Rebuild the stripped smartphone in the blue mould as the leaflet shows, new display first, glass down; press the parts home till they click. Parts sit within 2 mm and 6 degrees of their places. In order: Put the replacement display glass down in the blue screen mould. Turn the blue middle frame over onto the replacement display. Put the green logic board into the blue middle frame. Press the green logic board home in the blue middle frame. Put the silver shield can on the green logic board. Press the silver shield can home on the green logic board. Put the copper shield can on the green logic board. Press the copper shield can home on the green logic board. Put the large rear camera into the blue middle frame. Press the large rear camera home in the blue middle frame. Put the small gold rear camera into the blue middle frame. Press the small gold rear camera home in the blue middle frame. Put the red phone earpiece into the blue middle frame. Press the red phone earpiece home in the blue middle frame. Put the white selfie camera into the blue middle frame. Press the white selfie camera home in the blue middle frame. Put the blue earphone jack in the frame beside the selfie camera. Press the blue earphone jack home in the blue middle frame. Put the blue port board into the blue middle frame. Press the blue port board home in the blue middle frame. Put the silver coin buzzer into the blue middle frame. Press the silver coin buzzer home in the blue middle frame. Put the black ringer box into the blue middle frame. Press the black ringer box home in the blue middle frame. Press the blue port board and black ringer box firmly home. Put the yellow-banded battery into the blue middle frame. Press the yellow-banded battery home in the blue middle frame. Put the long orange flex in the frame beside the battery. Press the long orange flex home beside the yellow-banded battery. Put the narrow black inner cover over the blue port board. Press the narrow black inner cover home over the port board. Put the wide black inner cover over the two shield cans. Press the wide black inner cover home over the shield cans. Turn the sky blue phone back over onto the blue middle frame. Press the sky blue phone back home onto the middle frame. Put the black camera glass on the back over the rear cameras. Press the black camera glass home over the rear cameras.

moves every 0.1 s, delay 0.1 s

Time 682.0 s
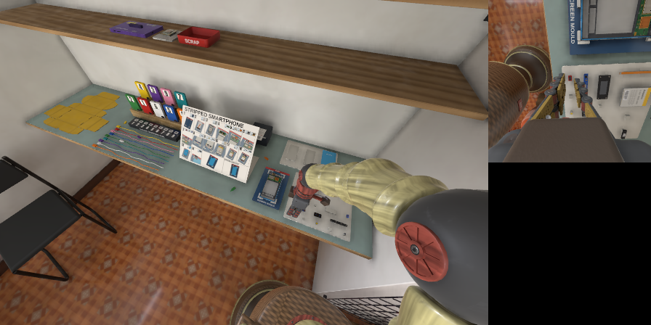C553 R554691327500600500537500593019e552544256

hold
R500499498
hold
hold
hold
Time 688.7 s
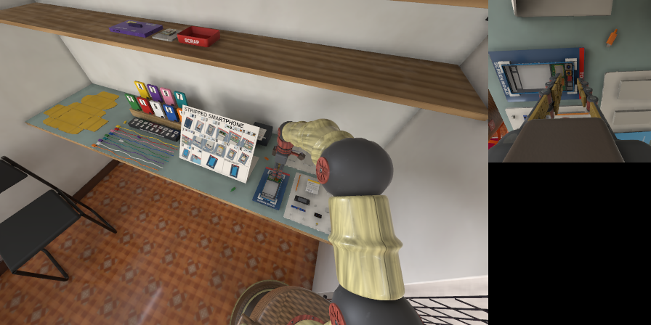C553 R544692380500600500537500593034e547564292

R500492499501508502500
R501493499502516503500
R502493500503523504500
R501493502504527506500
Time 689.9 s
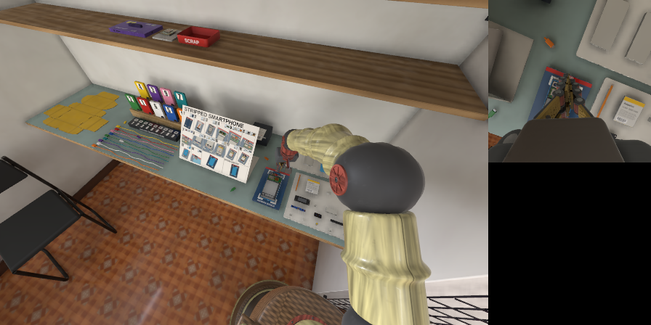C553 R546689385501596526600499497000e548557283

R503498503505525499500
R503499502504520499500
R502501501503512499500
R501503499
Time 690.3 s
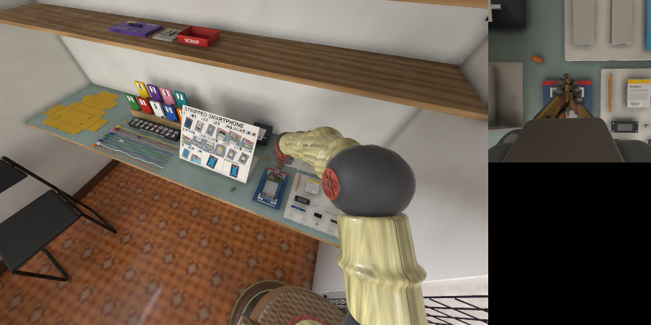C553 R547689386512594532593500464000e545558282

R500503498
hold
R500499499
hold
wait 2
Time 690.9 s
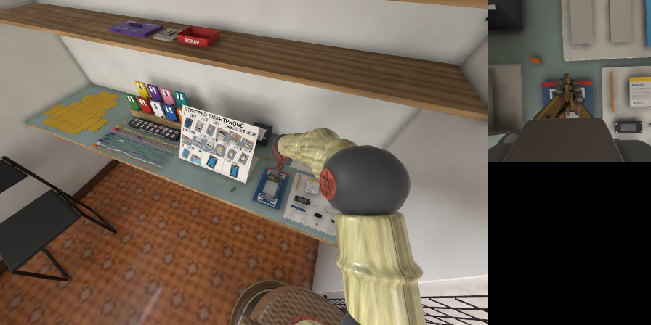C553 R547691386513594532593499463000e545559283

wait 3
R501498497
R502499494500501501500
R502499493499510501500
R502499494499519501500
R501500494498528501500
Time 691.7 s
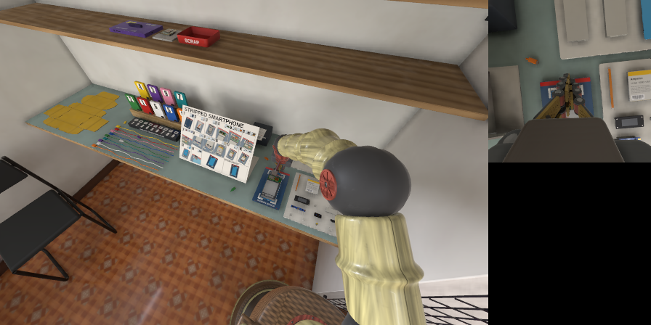C553 R548691385516594529588500453000e544559283

R501500493498534502500
R501500493498539502500
R502499493498543503500
R502500493498544504500
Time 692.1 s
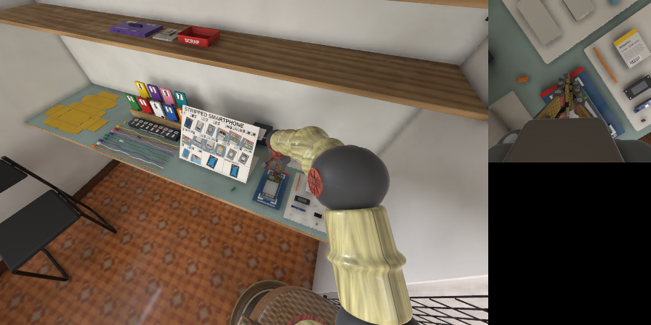C553 R549692382525595515552500415000e542562286

R501499493499543504500
R501499493500540503500
R501499493500537503500
R501500493500531503500
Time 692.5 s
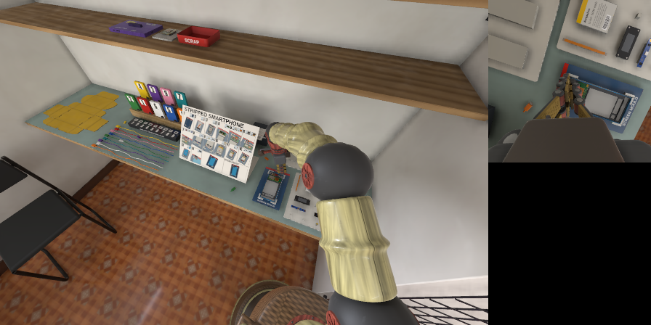C553 R549692379525597498491500400000e542567292

R502499494501524502500
R501499493501513501500
R501499494500504500500
R501499495
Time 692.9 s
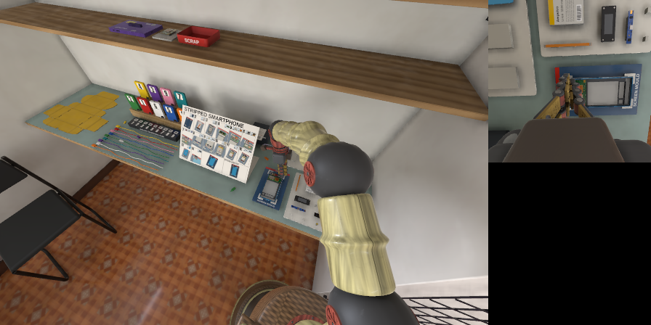C553 R549692377521597492463500407000e543568294

R501499497
R501499498
hold
hold
R500498498
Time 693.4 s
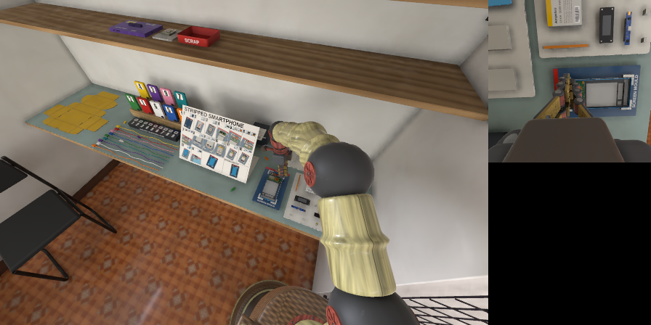C553 R550693376521597491463500407000e543568293

hold
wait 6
R499501499
R498504499
R498505499
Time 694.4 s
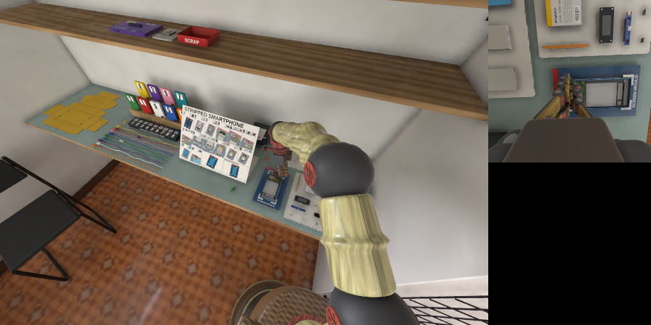C553 R549694376521597491463500407000e543569294

R499503499
R500502499
hold
R501499499
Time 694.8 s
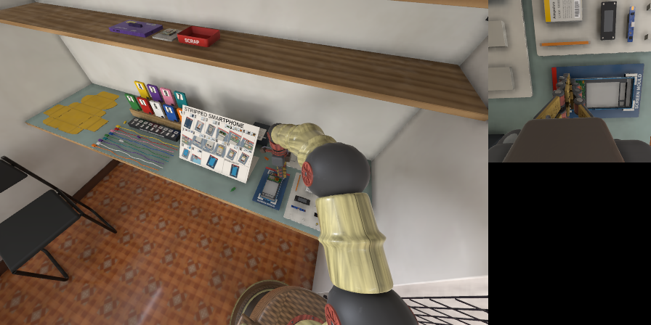C553 R549696376521597491463500407000e543570295

R500498499
R499498499
R498498499
hold
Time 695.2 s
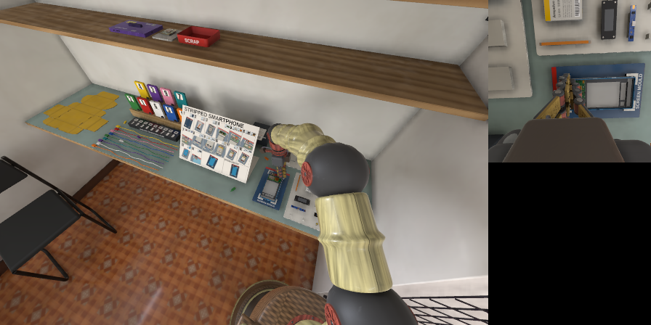C553 R549696377521597491463500407000e543570295

R499498500
R499498500
hold
hold
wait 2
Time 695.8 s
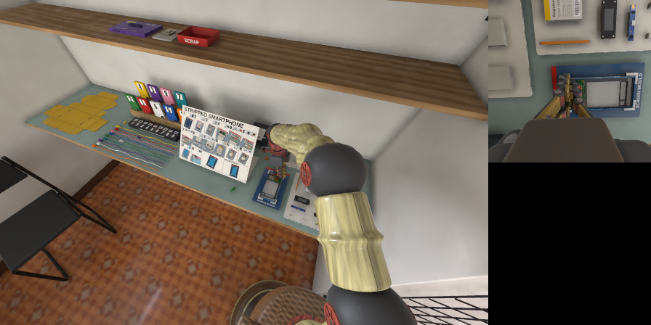C553 R548696377522597491463500407000e542570295

R499497500
hold
R498496500
hold
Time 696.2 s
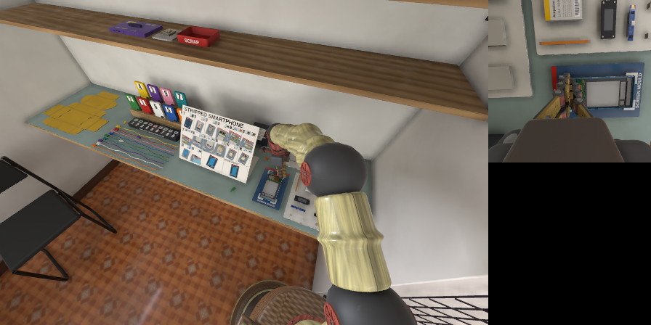C553 R548696377522597491463500407000e542570295

R498496500
hold
R498496500
R498496500
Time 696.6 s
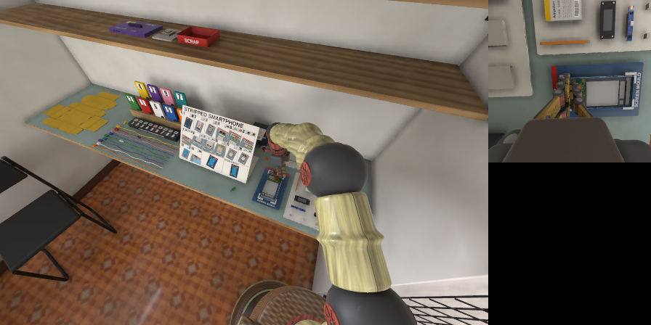C553 R548695377522597491463500407000e542570295

R498496500
R498496500
R497496500
hold
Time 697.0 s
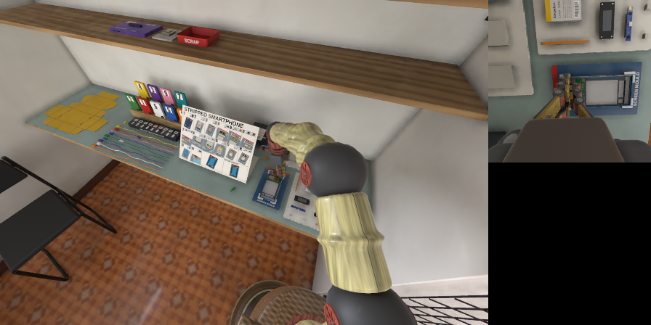C553 R548694377522597491463500407000e542570295

hold
hold
hold
R499499499501500502500
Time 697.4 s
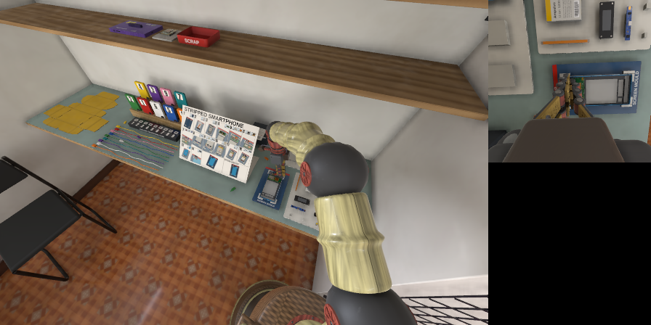C553 R547693377522597491463500407000e542569295

R499498499501500503500
R499498499501500503500
R499498500502500503500
R498498500502500503500
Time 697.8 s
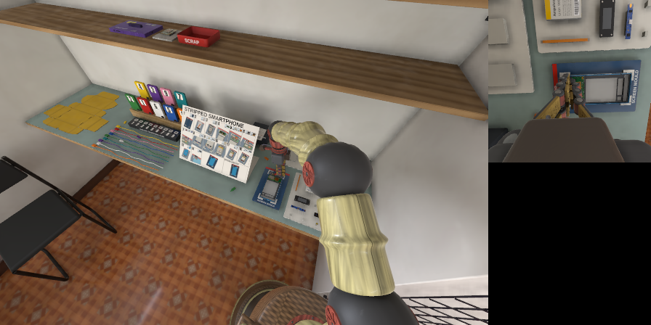C553 R547693377518598493463500407000e543569294

R498498499501500504500
R498499499501500504500
R499499499502500503500
R499499499502500503500
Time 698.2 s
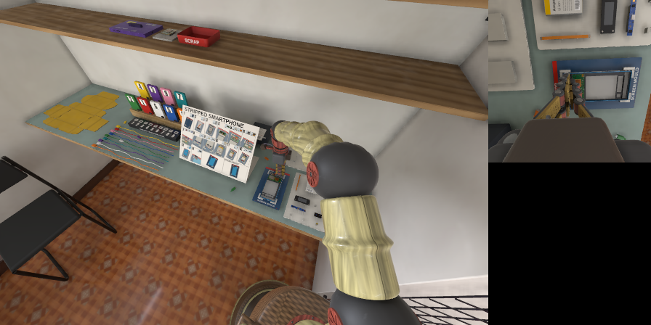C553 R546692378513599495463500407000e544567293

R499499499501500503500
R498499500501500503500
R498499500501500502500
R498499499
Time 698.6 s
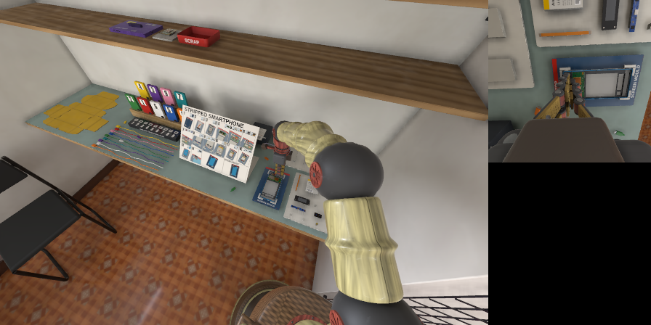C553 R545692378509600497463500407000e545566292

R497499499500500501500
R497499500
R498499500
R498498499
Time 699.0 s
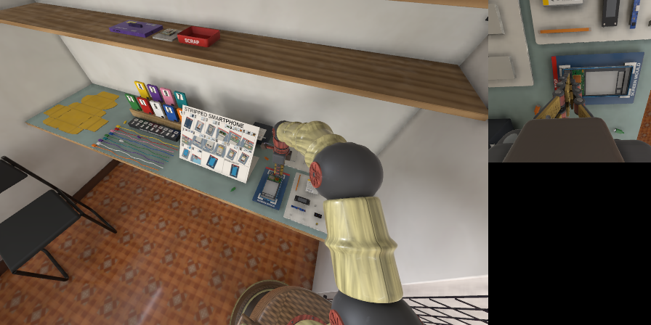C553 R544693379508600497463500407000e545567292

hold
R500497499
R500496499
R500494499
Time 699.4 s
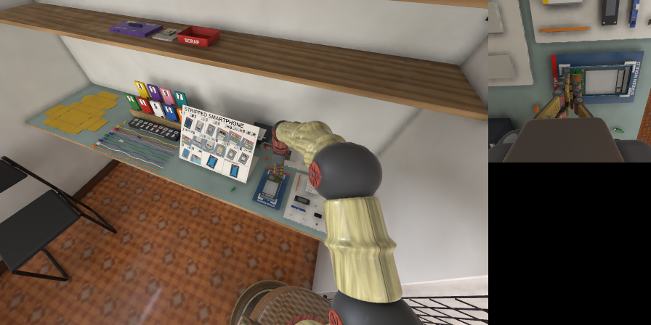C553 R544692379508600497463500407000e545567292

R500494499501500501500
R499494501501500502500
R497494502501500502520
R495495504501500503500
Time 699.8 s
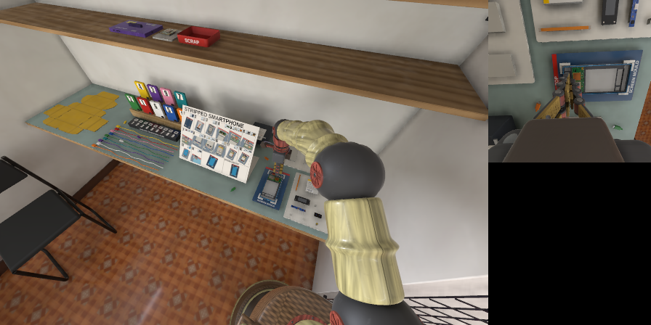C553 R543691379506600498463500407000e545566291

R493496504502500504500
R494496504502500503500
R495496503501500503500
hold
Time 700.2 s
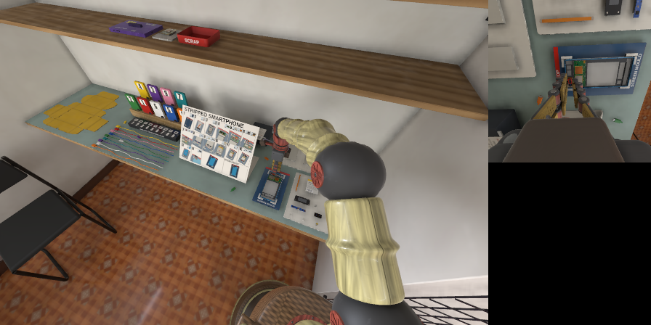C553 R540689382502600500463500407015e545566291

R499499500501500501500
hold
hold
hold
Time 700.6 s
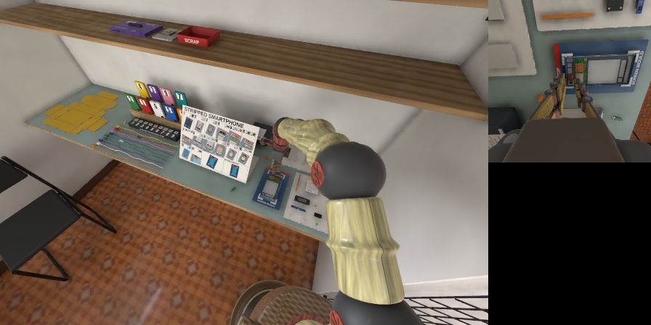C553 R540689382500600500463500407020e545566291

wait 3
R500504498500494500495
R499510498500489500500
R499511498500490500500
R500507498500494500500
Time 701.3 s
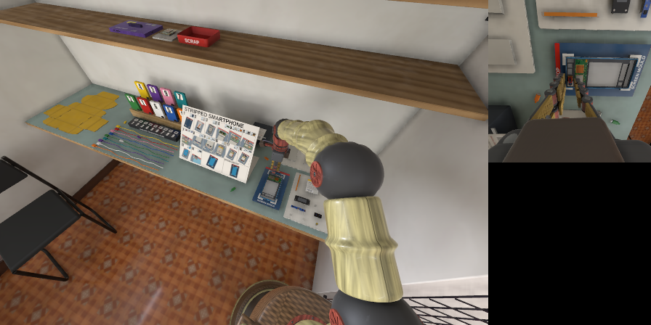C553 R539692382500600500470500404020e545567292

R500503498
R500502498
hold
hold
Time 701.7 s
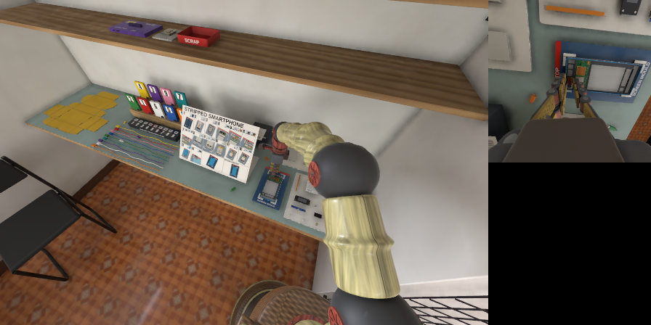C553 R539695382500600500476500403015e545568293

R501499499
hold
hold
hold
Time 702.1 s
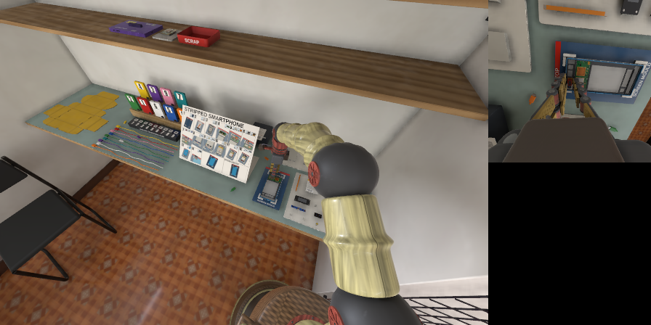C553 R539696382500600500476500403015e545568293

R500498499500500500493
hold
hold
hold
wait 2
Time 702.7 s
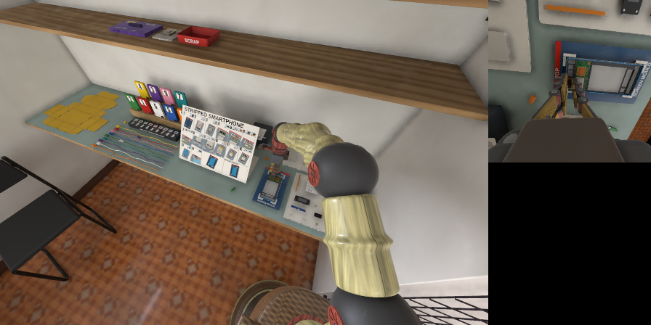C553 R539696382500600500476500403009e545568293

hold
R500498498500500500497
hold
hold
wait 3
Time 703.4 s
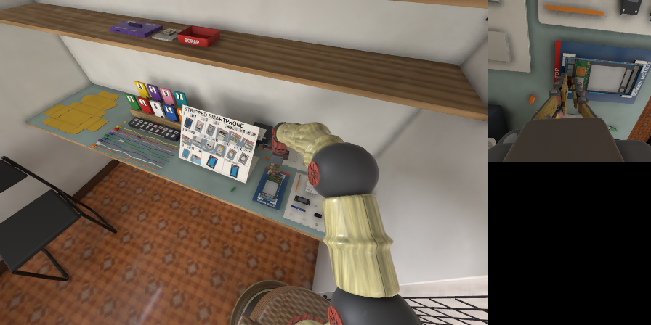C553 R539696382500600500476500403008e545568293

hold
R500496499
R500494499501498500500
R501493499501493500500
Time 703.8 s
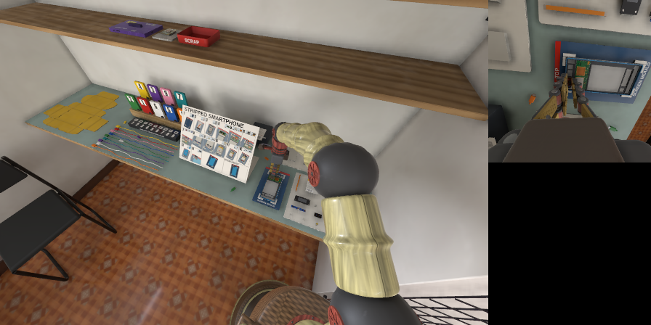C553 R539695382500600500476500403008e545568293

R501494498500487500500
R500494499500481500500
R500494499500478500500
R500494499500475500500
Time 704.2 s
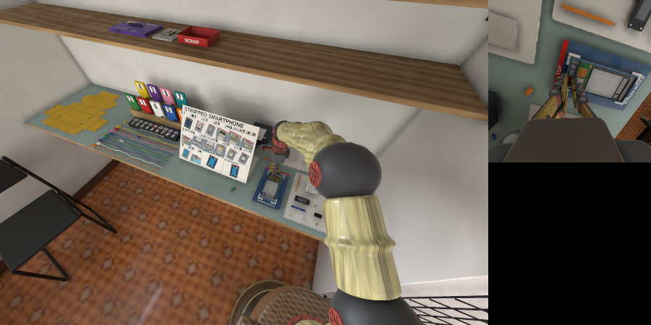C553 R539693382500600500498500400008e545567292

R501494498500472500500
R501494498500469500500
R501494498500467500500
R501494499500465500500
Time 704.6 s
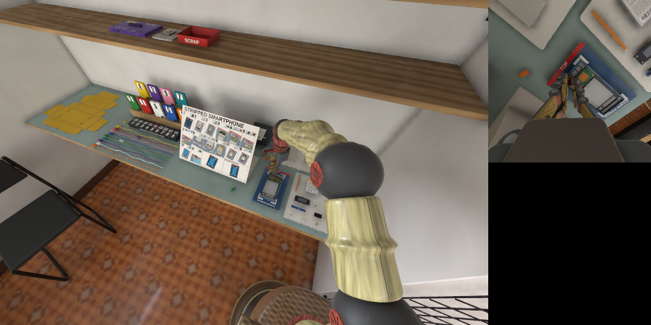C553 R539691382500600500541500409008e545567292

R501494499500464500500
R501494498501463500500
R502495498501462500500
R503495498500461499500
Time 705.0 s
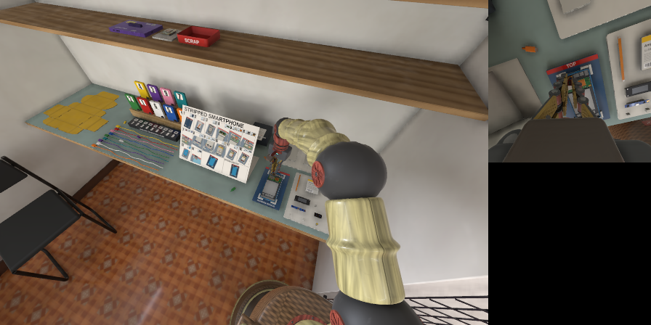C553 R540690381500600500583500444008e546566291

R503495498500461499500
R503496498500461500500
R503497497500461500500
R504497497500462500500
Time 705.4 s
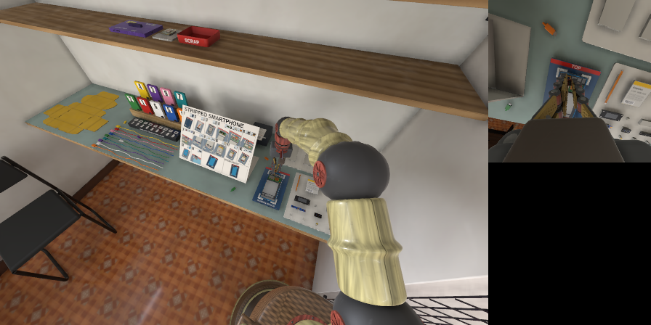C553 R541689381500600500600500500008e546565291

R504498497500463500500
R504499498501465500500
R504500498501466500500
R504500498500468499500
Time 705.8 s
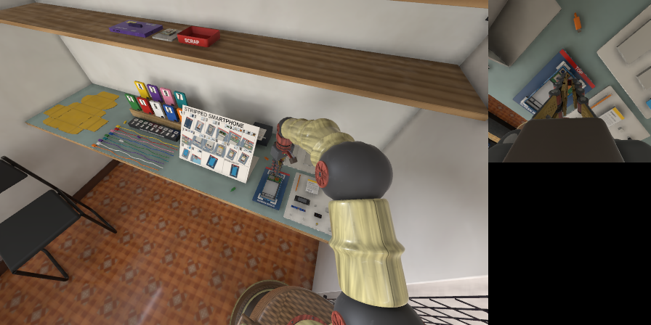C553 R543689381500600500585500553008e547565290

R503500498500470499500
R502501498501473500500
R502502498501477500500
R501502498500480500500
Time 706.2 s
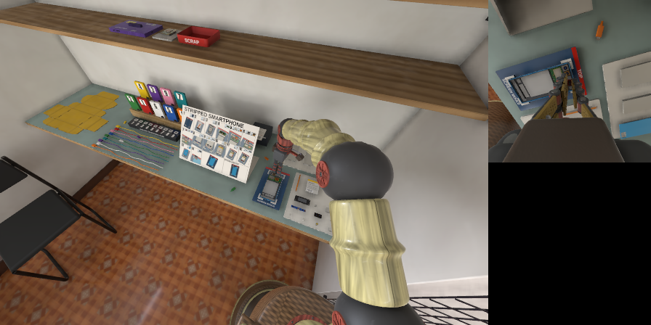C553 R544690380500600500555500584008e547565290

R500502498500484500500
R500502499500491500500
R500502499500497500500
R501501499
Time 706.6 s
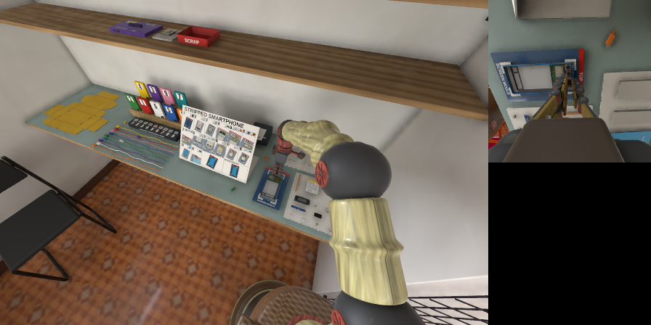C553 R544692380500600500537500593008e547566291

R501501498
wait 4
R500498499
hold
hold
